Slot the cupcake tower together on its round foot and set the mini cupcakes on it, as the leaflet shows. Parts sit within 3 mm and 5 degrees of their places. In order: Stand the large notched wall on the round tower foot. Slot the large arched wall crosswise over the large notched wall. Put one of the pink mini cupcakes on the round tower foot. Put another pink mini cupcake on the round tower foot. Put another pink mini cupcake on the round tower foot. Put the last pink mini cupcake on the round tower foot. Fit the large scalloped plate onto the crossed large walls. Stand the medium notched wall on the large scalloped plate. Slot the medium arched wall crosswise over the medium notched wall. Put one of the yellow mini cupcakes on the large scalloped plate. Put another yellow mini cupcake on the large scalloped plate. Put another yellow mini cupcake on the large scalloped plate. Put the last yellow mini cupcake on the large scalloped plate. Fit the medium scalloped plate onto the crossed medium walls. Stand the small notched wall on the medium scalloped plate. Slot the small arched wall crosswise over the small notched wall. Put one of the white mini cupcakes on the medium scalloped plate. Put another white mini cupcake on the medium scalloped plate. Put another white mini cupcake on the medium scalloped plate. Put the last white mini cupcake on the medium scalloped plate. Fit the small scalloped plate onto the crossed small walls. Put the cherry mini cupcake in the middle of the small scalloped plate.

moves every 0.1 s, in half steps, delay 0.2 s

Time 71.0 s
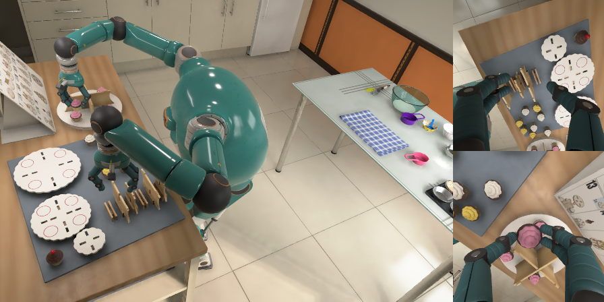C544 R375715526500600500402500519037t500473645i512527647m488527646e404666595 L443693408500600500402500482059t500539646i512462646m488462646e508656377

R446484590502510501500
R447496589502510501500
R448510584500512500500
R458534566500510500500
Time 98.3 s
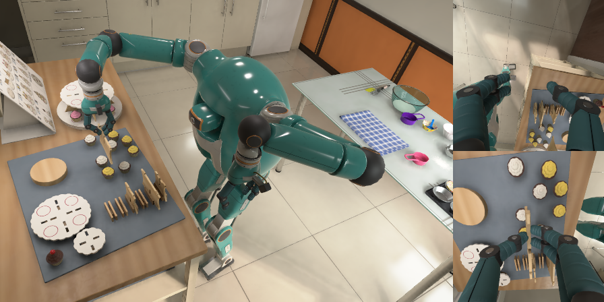C544 R414704475504600501585496553001t500492645i512509646m488509646e408659548 L526677392499600500419500441059t500539645i512462646m488463646e599638394

R454488597
R452488595500502500500
R452488595
R454488597500502500500
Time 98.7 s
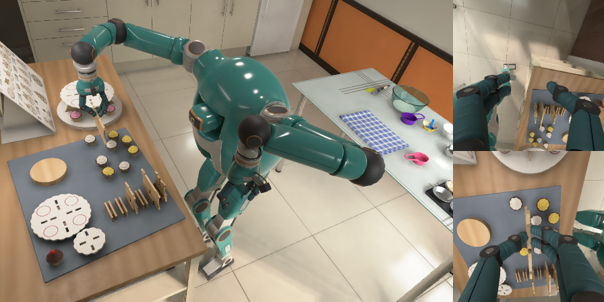C544 R404702496504600502586495552001t500492645i512509646m488509646e409657568 L526677392499600500419500441059t500539645i512462646m488463646e599638394

R454488597
R454488597501504498500
R454486597
R454486597502502501500
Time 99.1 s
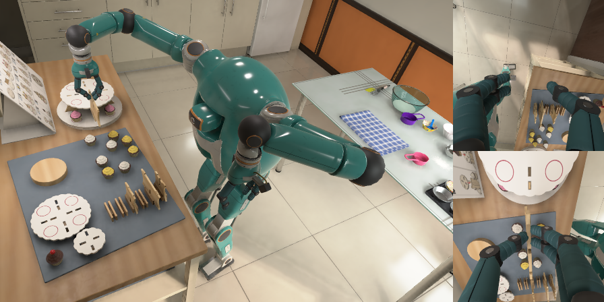C544 R393699519504600502586496550001t500492645i512509646m488509646e415654586 L526677392499600500419500441059t500539645i512462646m488463646e599638394

R454488597502502501500
R454488597
R454490597500502500500
R453496594502504501500
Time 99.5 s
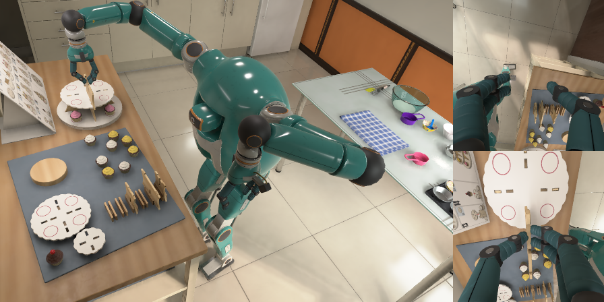C544 R384696538504600502587495549001t500492645i512509646m488509646e422650598 L526677392499600500419500441059t500539645i512462646m488463646e599638394

R458506585
R472522555
R488534527
R496524507
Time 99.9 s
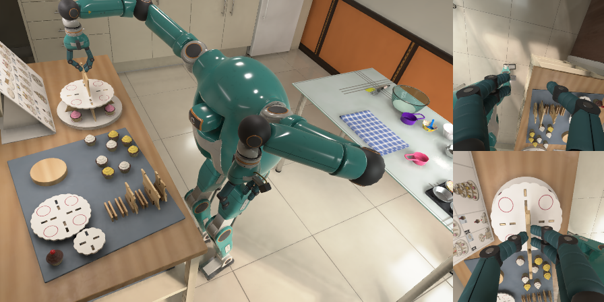C544 R375696557505600502588495547001t500492645i512509646m488509646e428647605 L526677392499600500419500441059t500539645i512462646m488463646e599638394

R499508502
hold
hold
R500510497500500497500
R498518496499498494500
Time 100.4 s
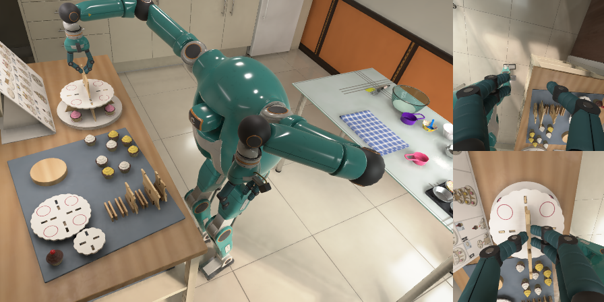C544 R373700561504600502588495547001t500492645i512509646m488509646e429647606 L526677392499600500419500441059t500539645i512462646m488463646e599638394

R497520497
R498516499500500497500
R500514500
R500512500
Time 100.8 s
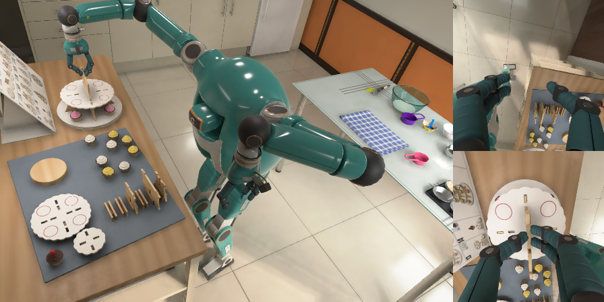C544 R373703560507600502588493548001t500492645i512509646m488509646e428649605 L526677392500600500419500441059t500539645i512462646m488463646e599638394

hold
Rt500515493i500487494
hold
hold
hold
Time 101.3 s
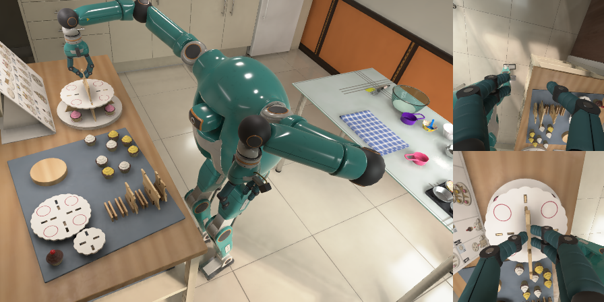C544 R373705560507600502588492547000t500492645i512509646m488509646e428649605 L526677392499600500419500441059t500539645i512462646m488463646e599638394

R499502502t500511495i500491496m500490496
Rt500504499i500497499m500497499
Rt500499500i500501500m500501500
Rt500498500i500502500m500502500
Rt500497500i500503500m500503500
Rt500496500i500504500m500504500
hold
Rt500496500i500501500m500502500
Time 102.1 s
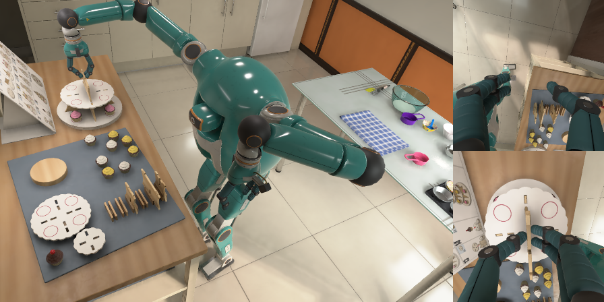C544 R373706561508600502588492547005t500489646i512511646m488511647e428649605 L526677392500600500419500441059t500539645i512462646m488463646e599638394

hold
Ri500501500
hold
hold
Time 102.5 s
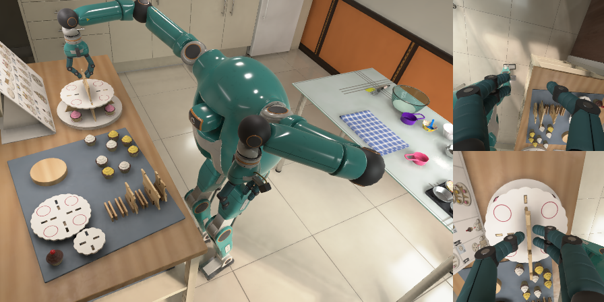C544 R373706561507600502588492547013t500484646i512514646m488515647e428649605 L526677392499600500419500441059t500539645i512462646m488463646e599638394

R501474498
R505450494
R522442474
R541454448500498500500
R556480427e492494485
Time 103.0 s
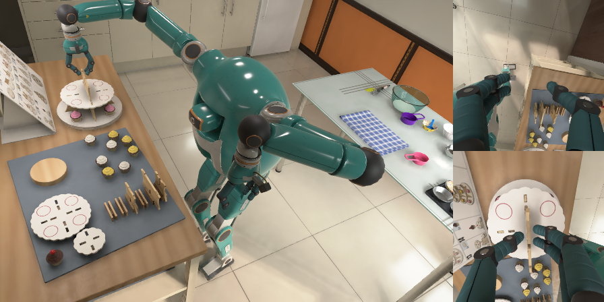C544 R373700560507600502588493547014t500484646i512515646m488515647e428648605 L526677392499600500419500441059t500539645i512462646m488463646e599638394

R563506415501498498500e487500484
R566518411500498500500
R564516413499498502500
R566522411
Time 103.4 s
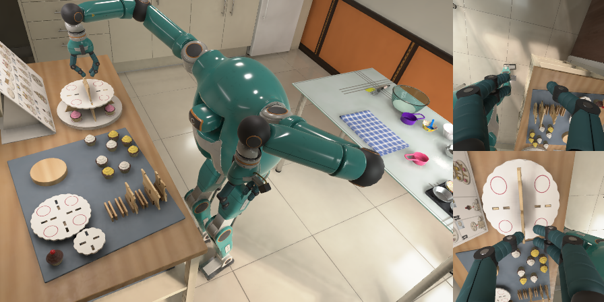C544 R382695548507600503587493548014t500484646i512515646m488515647e426647602 L526677392500600500419500441059t500539645i512462646m488463646e598639394

R566518411498496499500
R566518411
R566518411500498500500
R566518411500498500500e464518431
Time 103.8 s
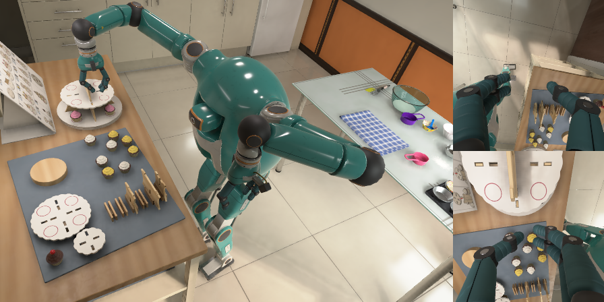C544 R398699527506600503586493550014t500484646i512515646m488515647e420651595 L526677392500600500419500441059t500539645i512462646m488463646e599638394

R566518411e467516424
R566518411500498500500e470520418
R566518411e473520410
R567522413498498499500e478520404
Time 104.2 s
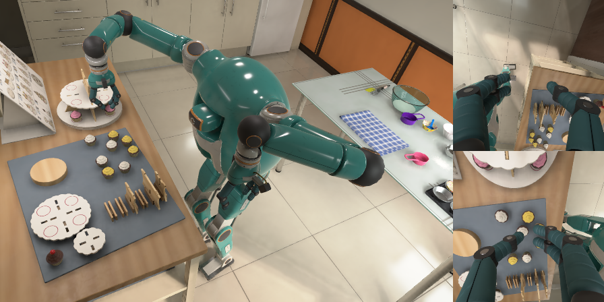C544 R410703510506600503586494551014t500484646i512515646m488515647e412655580 L526677392500600500419500441059t500539645i512462646m488463646e598638394

R566518411498496499500
R566516411
R566518411499498502500
R567518413
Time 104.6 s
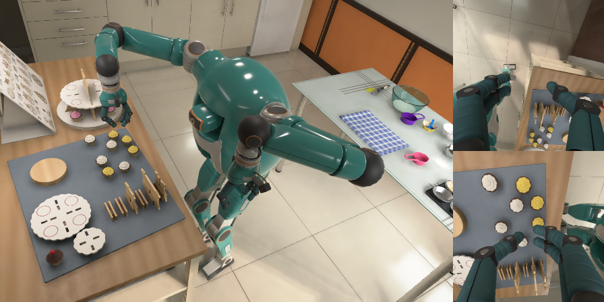C544 R426707489506600503584494553014t500484646i512515646m488515647e407659560 L526677392500600500419500441059t500539645i512462646m488463646e598639394

R566518411500498500500
R566518411500498500500
R566518411497498500500
R566518414497498500500
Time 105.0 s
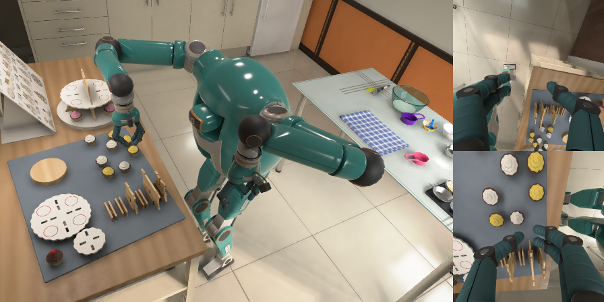C544 R440711470505600504584494554014t500484646i512515646m488515647e409663536 L526677392500600500419500441059t500539645i512462646m488463646e598639394

R562518419
R545524439499498502500
R526528462
R510518485
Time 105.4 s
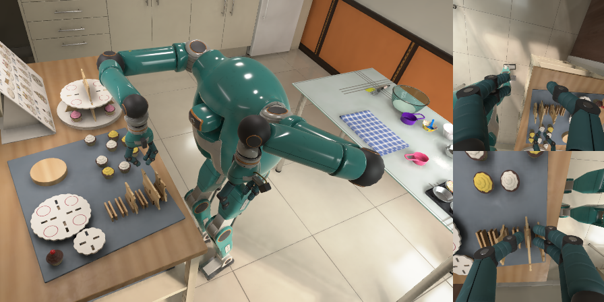C544 R454715452505600504583494555014t500484646i512515646m488515647e416665515 L526677392500600500419500441059t500539645i512462646m488463646e598639394

R503506497
hold
hold
R500514500
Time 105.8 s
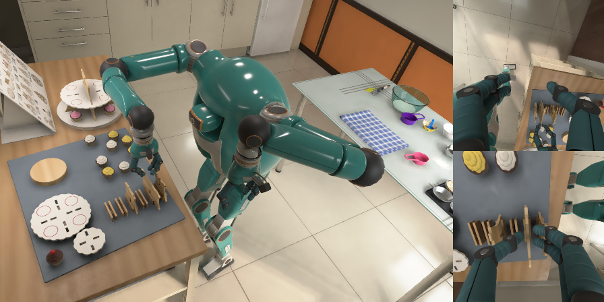C544 R458719446504600503583495556014t500484646i512515646m488515647e419666510 L526677392500600500419500441059t500539645i512462646m488463646e598639394

R500528500
R500534500
R498528499
R500518500
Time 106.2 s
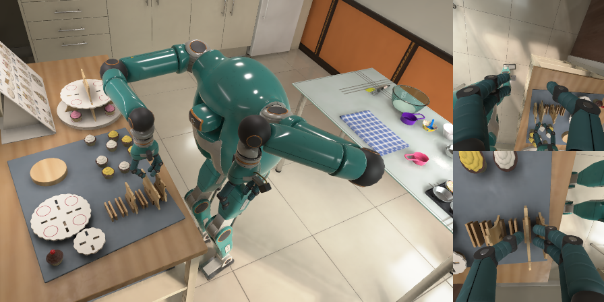C544 R458721446504600503583495556014t500484646i512515646m488515647e419668510 L526677392499600500419500441059t500539645i512462646m488463646e599639394

hold
hold
Rt500505500i500496500m500496500
Rt500506500m500495500
